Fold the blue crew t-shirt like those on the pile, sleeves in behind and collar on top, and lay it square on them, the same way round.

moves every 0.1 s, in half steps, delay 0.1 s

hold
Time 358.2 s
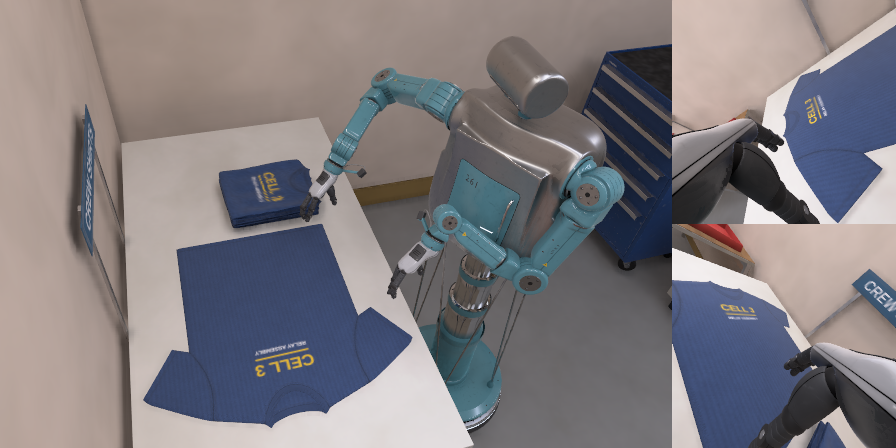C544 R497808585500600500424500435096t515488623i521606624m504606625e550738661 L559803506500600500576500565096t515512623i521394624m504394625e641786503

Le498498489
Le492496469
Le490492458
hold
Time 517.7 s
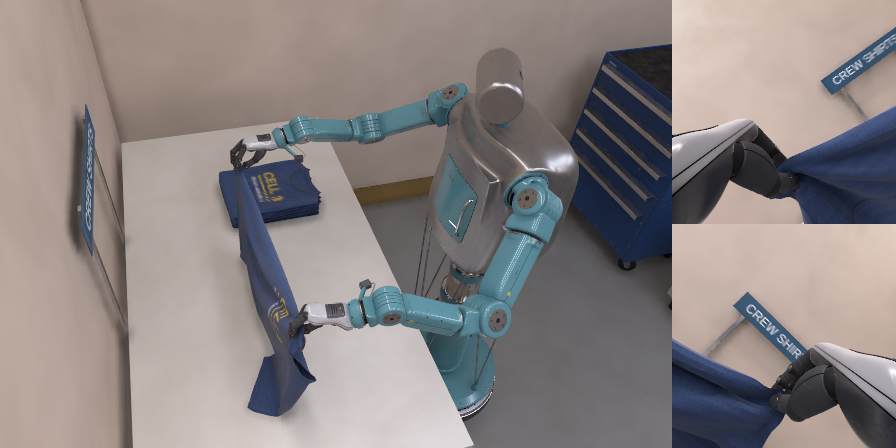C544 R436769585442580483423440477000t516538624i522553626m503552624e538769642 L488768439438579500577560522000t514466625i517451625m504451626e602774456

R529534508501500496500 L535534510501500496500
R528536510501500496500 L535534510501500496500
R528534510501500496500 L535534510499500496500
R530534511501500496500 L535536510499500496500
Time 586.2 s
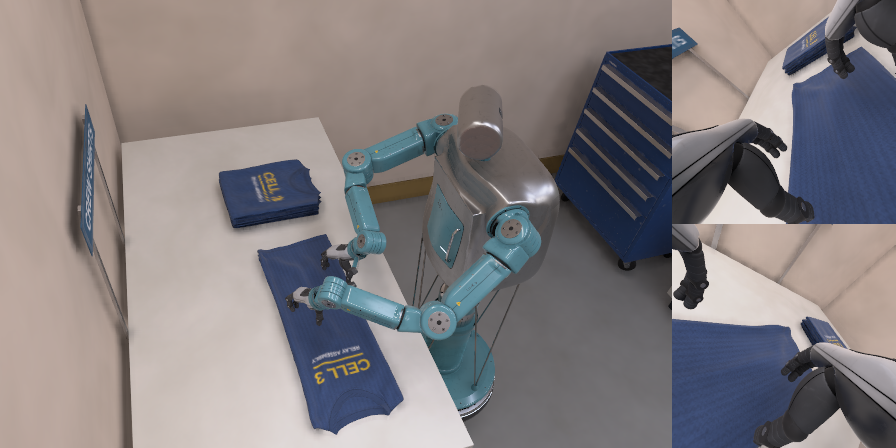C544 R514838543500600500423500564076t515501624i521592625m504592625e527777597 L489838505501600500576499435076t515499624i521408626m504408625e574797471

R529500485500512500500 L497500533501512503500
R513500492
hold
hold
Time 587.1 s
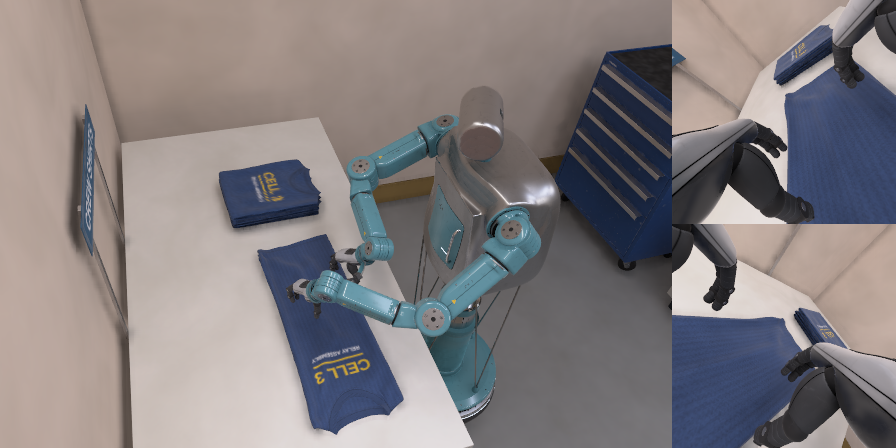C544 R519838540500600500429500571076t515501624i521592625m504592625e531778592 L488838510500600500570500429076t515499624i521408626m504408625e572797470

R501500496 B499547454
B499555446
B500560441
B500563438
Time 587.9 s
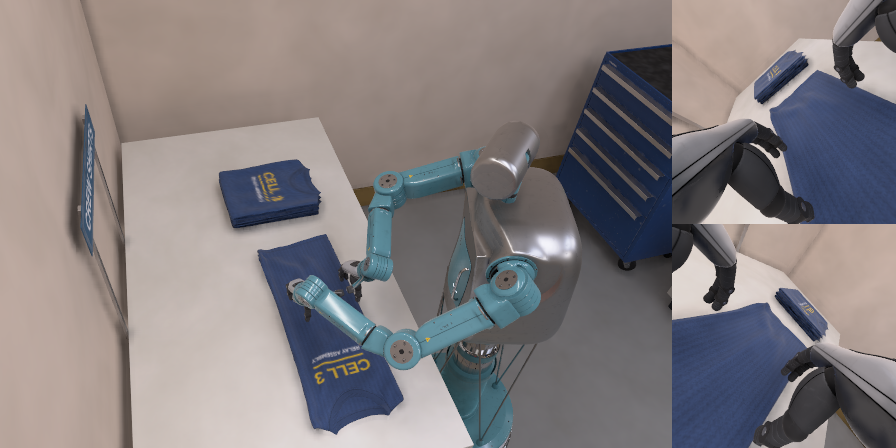C544 R523838527500600500457500590076t515501624i521592625m504592625e552778573 L484838509500600500542500409076t515499624i521408626m504408625e549797445

B499539461
B500528472
B500517483
hold
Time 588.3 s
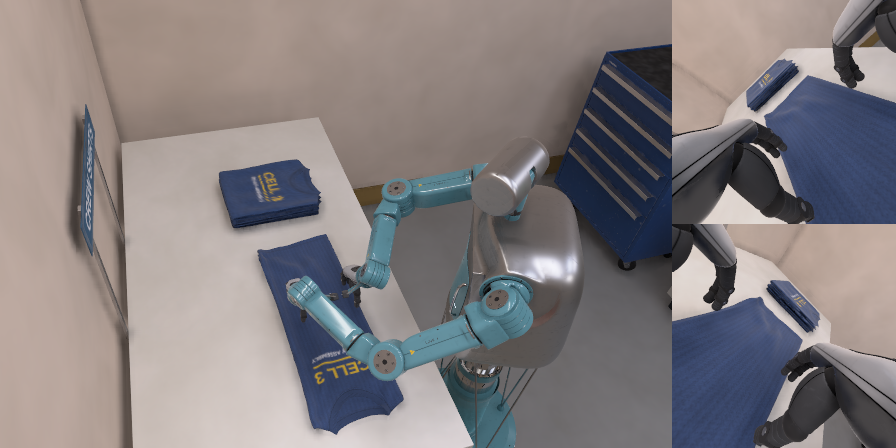C544 R523838524500600500465500594076t515501624i521592625m504592625e556778567 L483838509500600500534500406076t515499624i521408626m504408625e542797439

L501500503
hold
hold
hold
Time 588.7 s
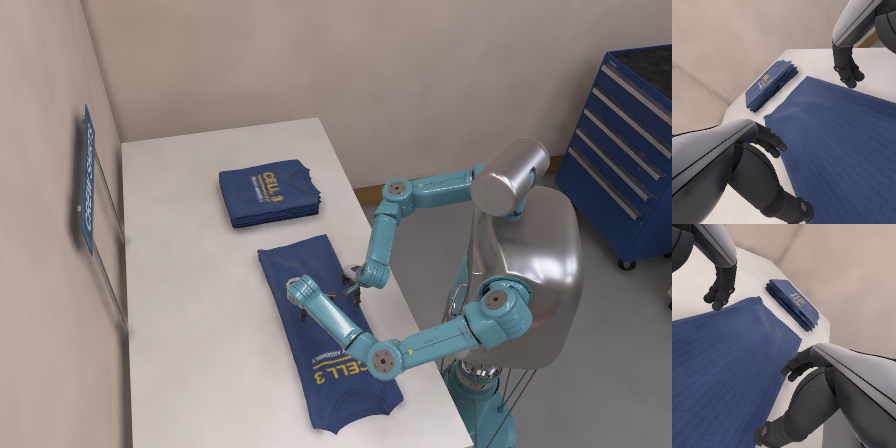C544 R523838525500600500466500594076t515501624i521592625m504592625e556778567 L483838510500600500534500406076t515499624i521408626m504408625e542797440

hold
hold
R500510500 L500510500
R501522498 L499522497
R501532498 L499534497
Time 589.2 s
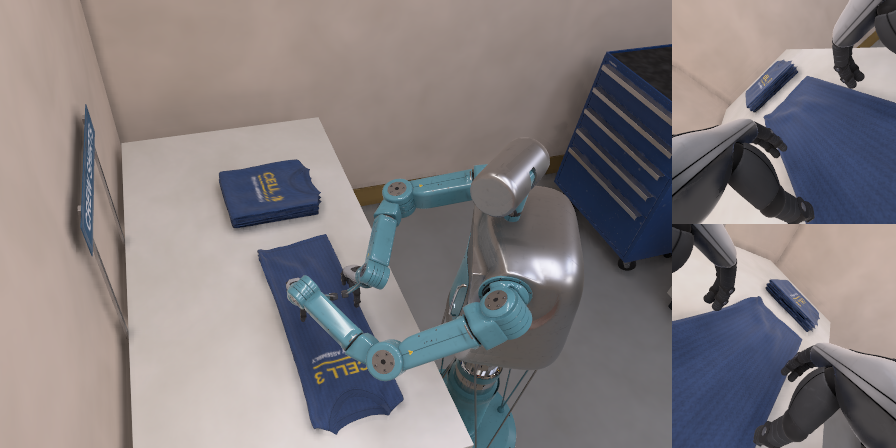C544 R523840524500600500466500594076t515501624i521592625m504592625e557779566 L483839510500600500534500406076t515499624i521408626m504408625e542798440

R501536498 L500538500
R501542498e513536494 L500544500
R503546499e515542493 L498546499
R503544499e517540493 L499546497
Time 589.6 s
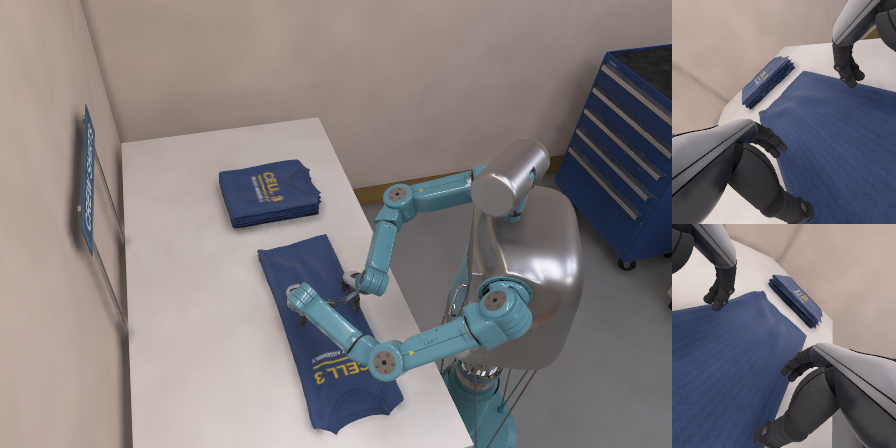C544 R523848524500600500466500594076t515501624i521592625m504592625e559786565 L483848510500600500534500406076t515499624i521408626m504408625e544801441

R501538498e517534493 L499540497
R501534498 L499534497
R502528501 L501528498
R502516501 L500516500
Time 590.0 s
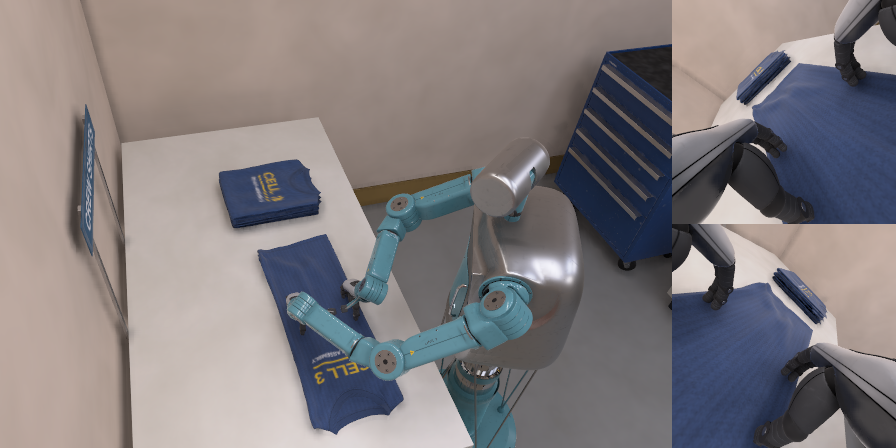C544 R523856524500600500466500594076t515501624i521592625m504592625e562791563 L483856509500600500534500406076t515499624i521408626m504408625e545802443

R500506500
hold
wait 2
R500502500 L500502500
R500504500 L500504500
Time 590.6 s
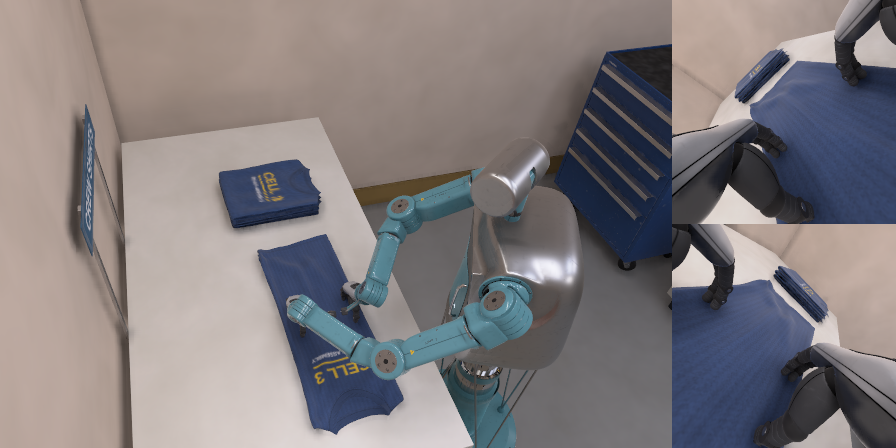C544 R523857524500600500466500594076t515501624i521592625m504592625e562792563 L483857509500600500534500406076t515499624i521408626m504408625e545802443

R500506500 L500506500
R500506500 L500506500
R500506500 L500506500
R500504500 L500504500
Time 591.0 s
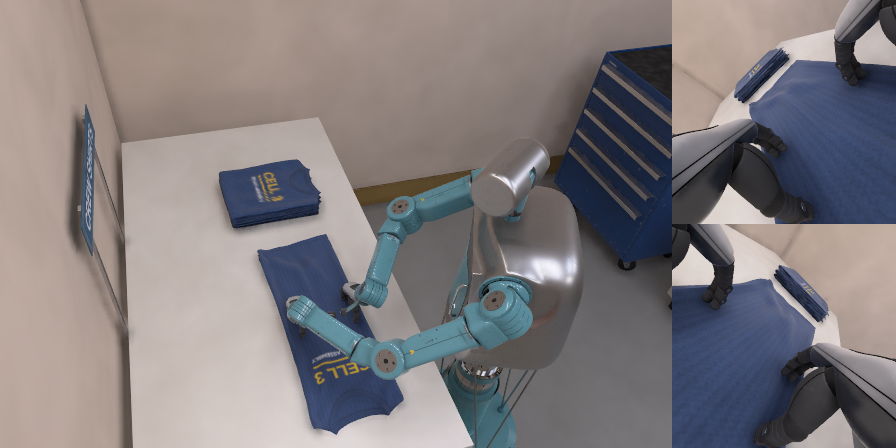C544 R523858524500600500466500594076t515501624i521592625m504592625e562792563 L483858509500600500534500406076t515499624i521408626m504408625e545803444

R500504500 L500504500
R500506500500502500500 L500506500
R500506500 L500506500
R500506500 L500504500
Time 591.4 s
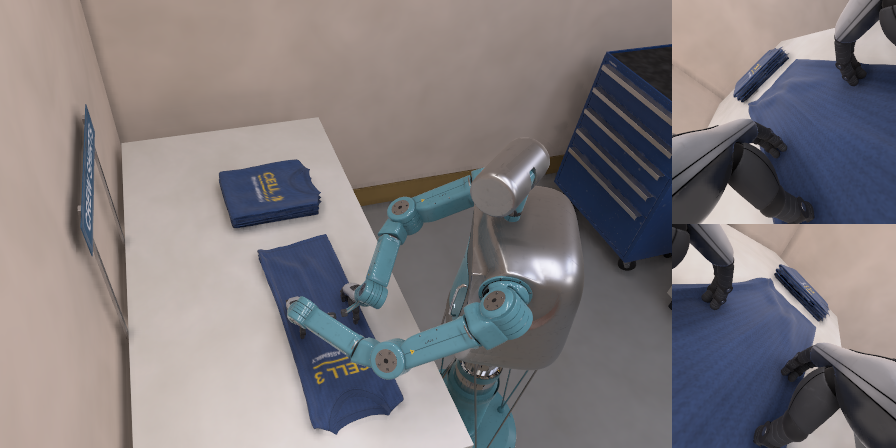C544 R523859524500600500466500594076t515501624i521592625m504592625e563793562 L483859509500600500534500406076t515499624i521408626m504408625e545803444

R500506500 L500504500
Rt500501500
L500506500
Lt500499500m501499500
R500504500498500499500
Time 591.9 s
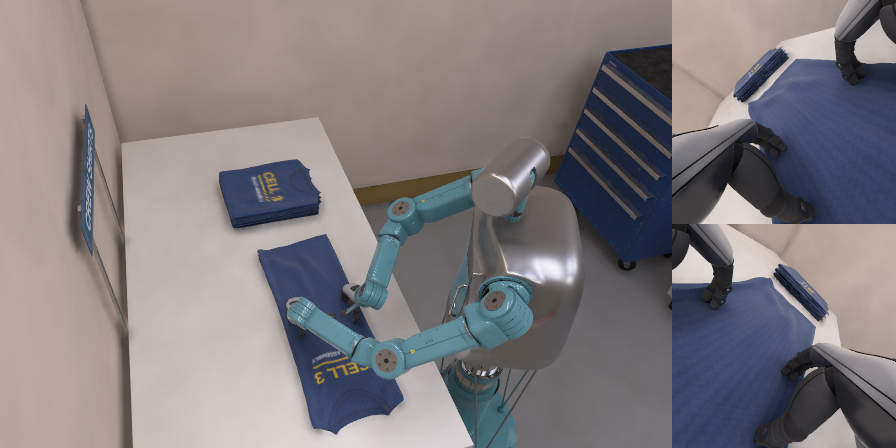C544 R523859524500600500466500594076t515501624i521593625m504593625e563793562 L483859509499600501534501406076t515499624i521408626m504408625e546803444

Rm500500501
Rt500500501
R500506500m500499501
hold
Li499499499
Rt500502500i500497500m500499500
Rt500507501i500494501m500497500 Lt500494500i500505500m500505500
Rt501511501i500492501m500496500 Li500507500
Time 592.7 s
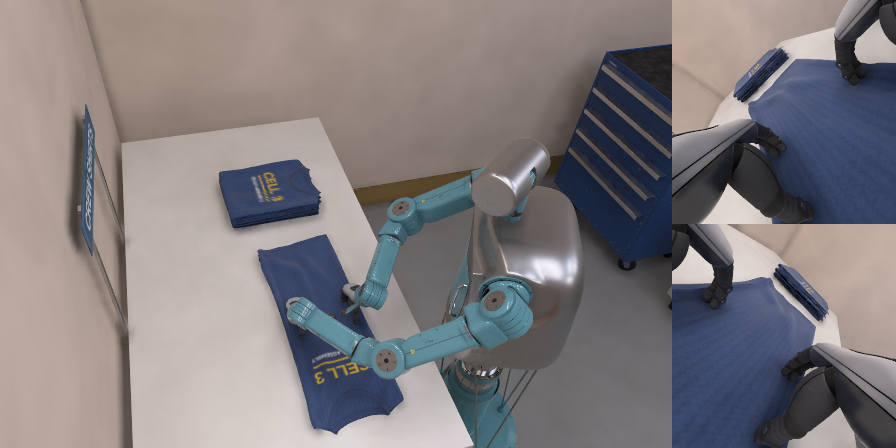C544 R523859524500600500466500594074t515502625i521590625m504592625e563793562 L483860509499600501534501406075t515498624i521408625m504408625e546803444

Rt501510500m500496500 Lt500494500m500505500
R499506502 Lt500494500i500506500m500505500
Ri500496499m500497500 Lt500494500i500506500m500505500
R499504502t500506499i500494499m500496500 Lt500494500i500506500m500505500
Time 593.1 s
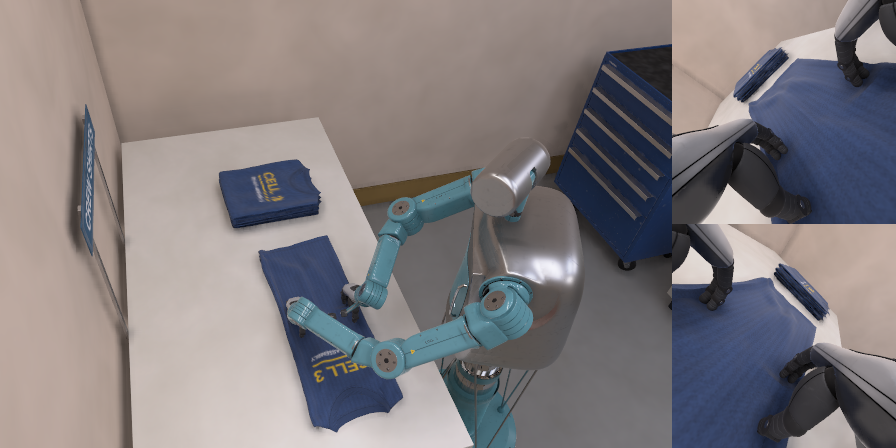C544 R523859524500600500466500594062t515510625i521585626m504588625e563793562 L483859509499600501534501406063t515493624i521415625m504415625e546803444

Rt500506499i500494499m500495500 Lt500494500i500506500m500505500
Rt500508499i500493500m500494500 L501506498t500494500i500506500m500505500
R500506500t500508499i500493500m500493500 Lm500504500
Rt500508500i500493500m500493500 Lt500495500i500505500m500504500
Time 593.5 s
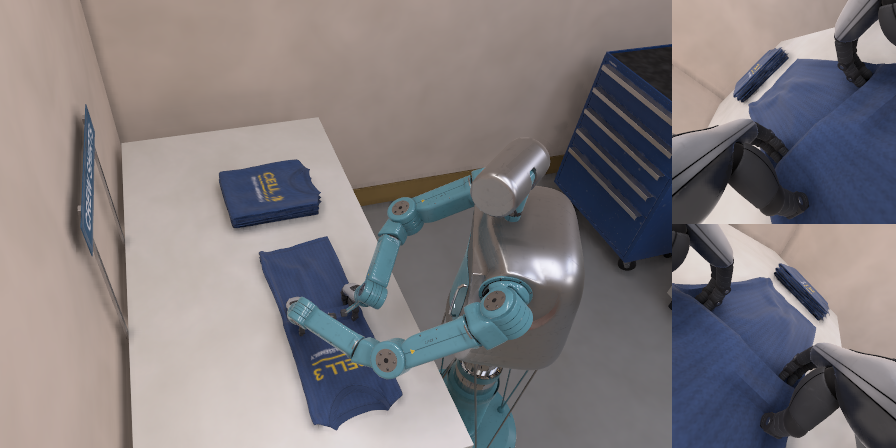C544 R523859524500600500466500594048t515517624i521578625m504582625e563793562 L483859509499600501534501406052t515488624i521421625m504420625e546803444

Rt500507499i500493499m500493500 Li500505500m500504500
Rt500507499i500494499m500494500 Lt501495500m500504500
Rt500506499i500494499m500494500 Li500504500m500504500
Rt500506500i500495500m500495500 Lt501495500i500504500m500504500
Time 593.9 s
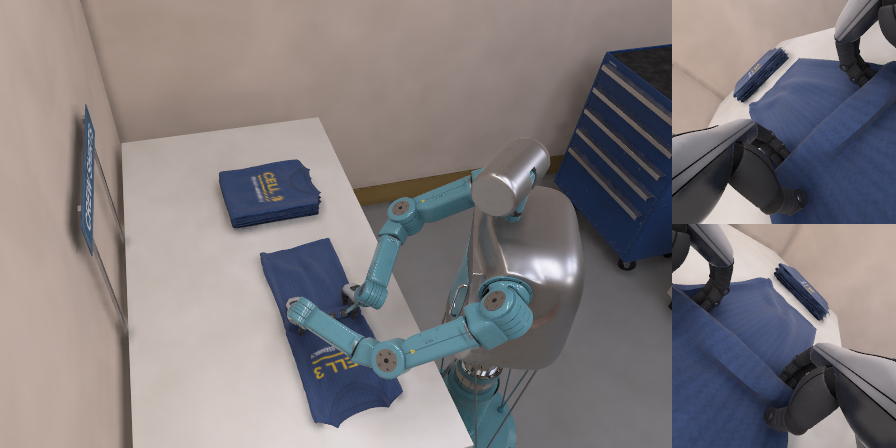C544 R523859524500600500466500594034t515524623i521571624m504574625e563793562 L483859509500600501534501406044t515485624i521425625m504425625e546803444

Rt500505500i500496500m500496500 Li500504500m500504500
Rt500505499i500496500m500496500 Lt500496500i500504500m500504500
Rt500505499i500495500m500496500 Lt500496500i500504500m500504500
Rt500505499m500496500 Lt500495500i500504500
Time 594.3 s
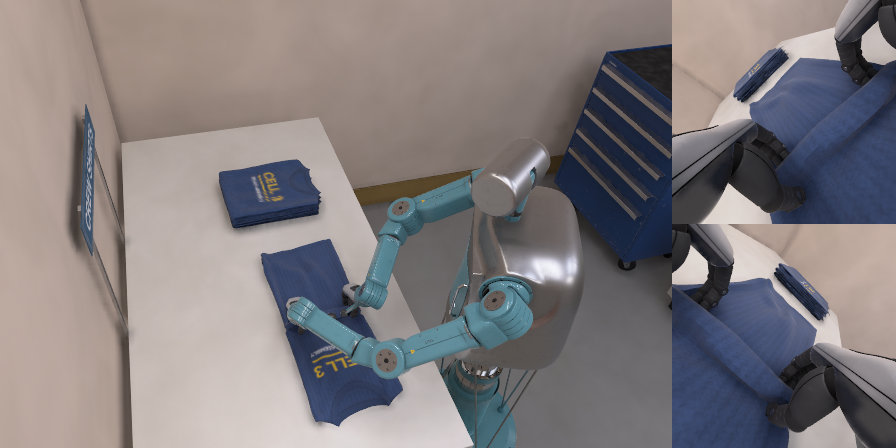C544 R523859524500600500466500594024t516528623i521566625m504569624e563793562 L483859509500600501534501406037t515482624i521430625m504429625e546803444

Rt500505499i500496499m500497500 Li500504500m500504500
R500506500m500497500 Lt500495500i500504500
Rt500504499i500497499m500497500 Lt500495500i500504500m500504501
Lt500495500i500504500m500504501
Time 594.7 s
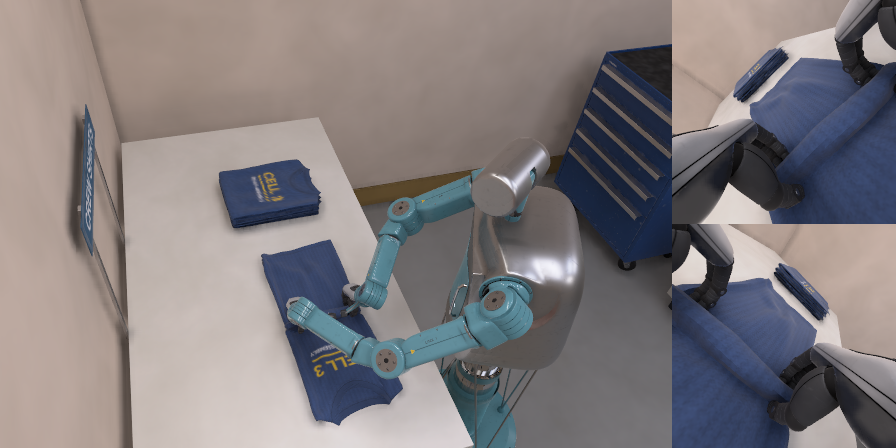C544 R523860524500600500466500594019t516531623i521563624m504566624e563793562 L483859509500600501534501406029t515478624i521434625m504433625e546803444

Rt500504500i500497500 Lt500495500i500504500m500504500
Lt500495500i500505500m500505500
Rm500498500 L501506498t500495500i500505500m500505500
Rt500505499i500496499m500497500 Lt500494500i500505500m500505500
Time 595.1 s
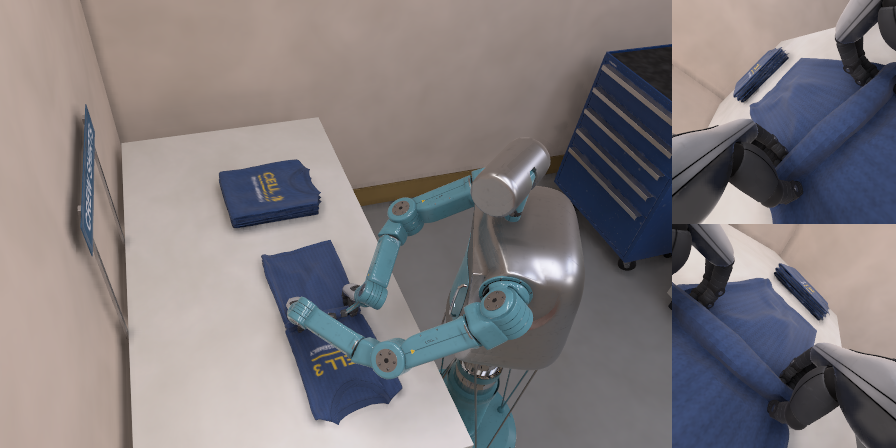C544 R523860524500600500466500594017t516531623i521562624m504565624e563793562 L483859509500600501534501406020t515474625i521439625m504439625e546803444

Lt501494500i500505500m500505500
Rt500506499 Lt501493500i500506500m500505500
Rm500498500 Lt500493500i500507500m500505500
Ri500497500 Lt500492499i500508499m500506499
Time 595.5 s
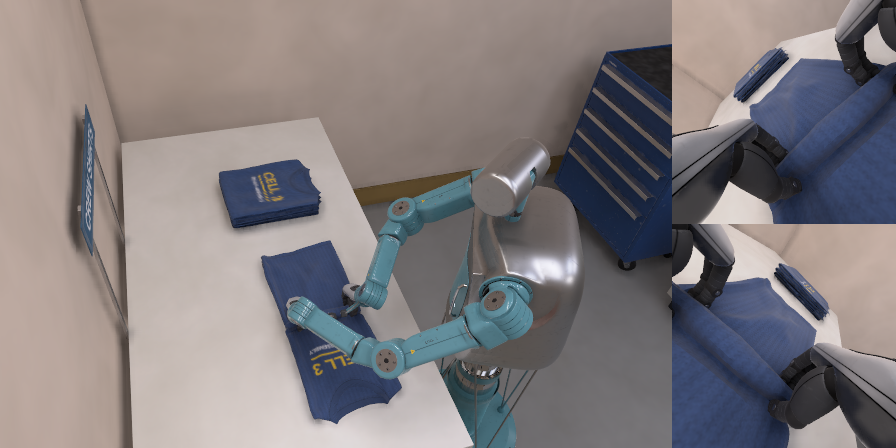C544 R523860524500600500466500594013t515533623i521561624m504563624e563793562 L483859509500600501534501406012t515470625i521443627m504443626e546803444

Rt501505499i500496500m500498500 Lt500497499i500509498m500506499
Rm500498500 Li500505499m500506500
Rt501505499m500497500 Li500503499m500506500
Rt501511497i499493498m500496499 Lm500506499
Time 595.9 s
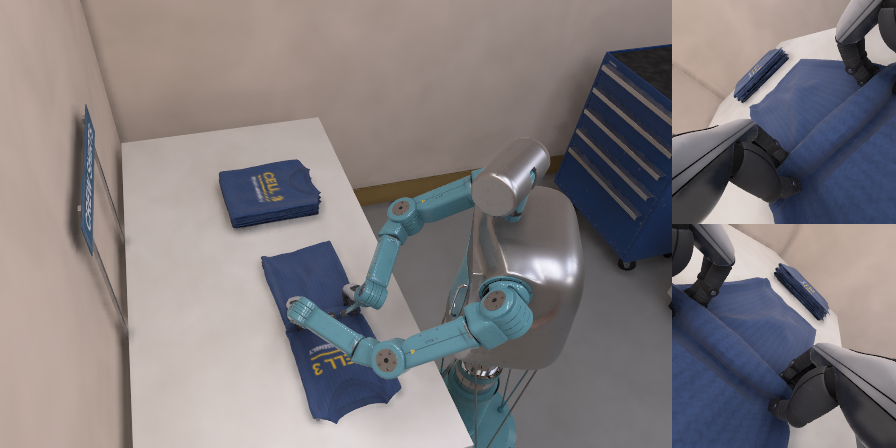C544 R523859524500600500466500594012t515534623i521559625m504562624e563793562 L483859510499600501534501406009t515471625i521447626m504448626e545803444

Rt501514496i499491497m500495499 Lt501489498i499506498m500502498
Rt501514495i499491497m500495498 Lt502482495i499510496m500504497
Rt502514495i500491497m500495499 Lt502476492i499514494m500506496
Lt502477492i499514494
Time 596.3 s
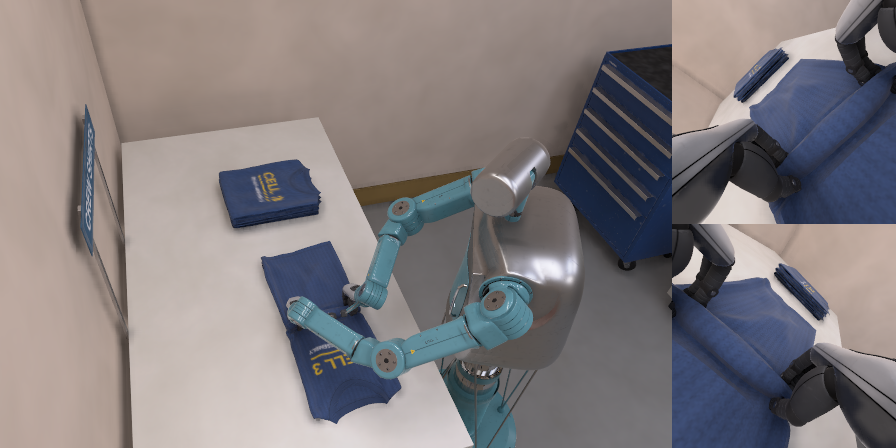C544 R523860524500600500466500594008t515535623i521558624m504560624e563793562 L483859509499600501534501406004t515469625i522449625m504450625e546803444

hold
Ri499491497
Rt501514495m500495498
hold
Rt502515495
Ri500490497
L501506498
R502500501 L501500498
R500492500 L499492497498500499500
R499484502m501495499 L498484499
R499476502 L500476500
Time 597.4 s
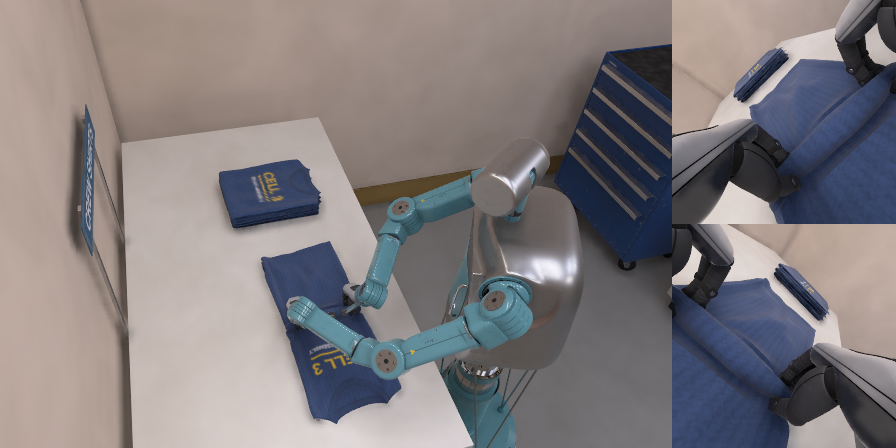C544 R523858524500600500466500594007t516535623i522557625m504559624e562792563 L483858509500600500534500406004t515469625i523450625m504450625e545802444

R500470500t501515495 L500470500
R500468500t501516495i499490496m500495498 L498468499
R500466500 L498468499
R499466502501500498500 L500468500
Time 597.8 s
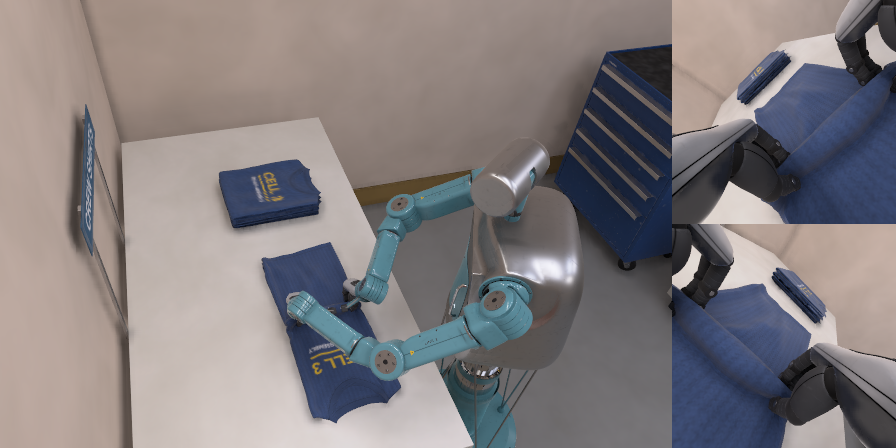C544 R524852524500600500466500594007t516536624i522557625m505558625e561790565 L482852509500600500534500406004t515468625i523450625m504450625e544801442

R500470500i499489496m500494498 L500468500499500497500
R502474501 L500472500
R500478500 L500478500
R499480502t501517494 L500484500
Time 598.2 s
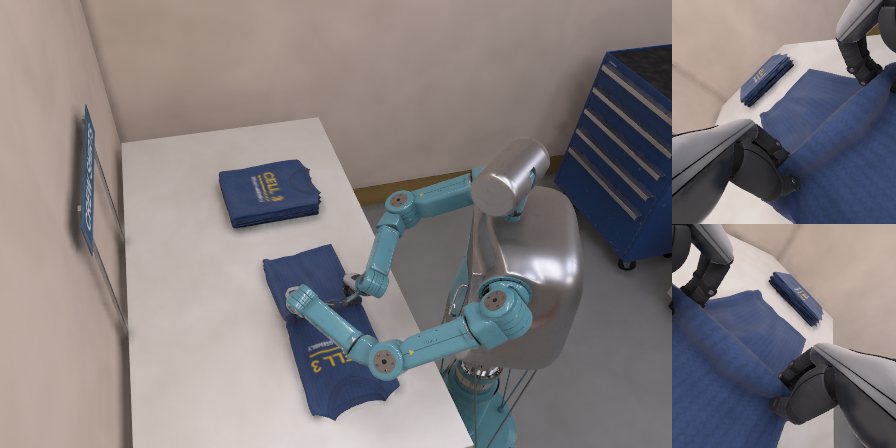C544 R524846524501600500466500594007t516536624i522557625m504558625e560788566 L482846509501600499534499406004t515468625i523450625m504450625e543799441

R500488500 L500490500
L500496500
hold
hold
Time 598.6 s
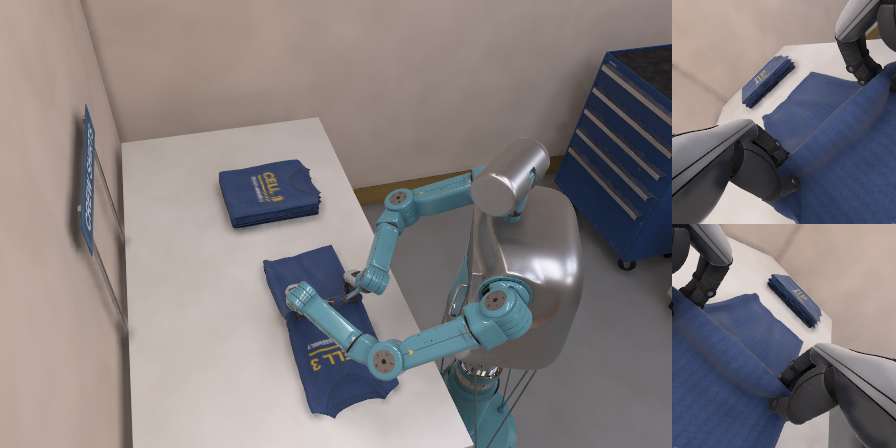C544 R524844524501600500466500594007t516536624i522557625m504558625e560787566 L482844509501600499534499406004t515468625i523450625m504450625e543799441

hold
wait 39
R500492500e494486504 L500490500499500502500
R500482500497500501500e491478507 L500480500
R498472499496500501500e490474511 L500470500497500501500
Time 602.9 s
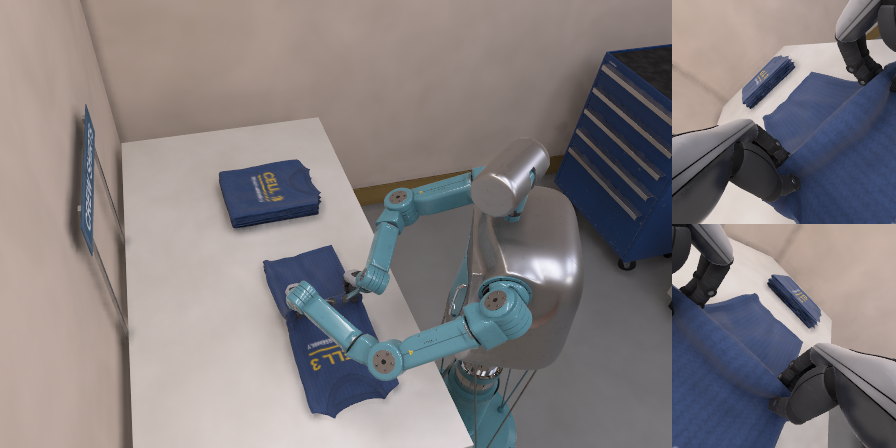C544 R523842524500600499466501594007t516536624i522557625m504558625e559785566 L482842509500600499534499406004t515468625i523450625m504450625e542798440

R500466500494500498500e490472511 L499464502494500498500
R499460502494500498500e489468513 L499460502492500497500
R499456502492500497500e490464516 L499456502494500498500
R500452500493500495500e490462516 L502454501494500498500
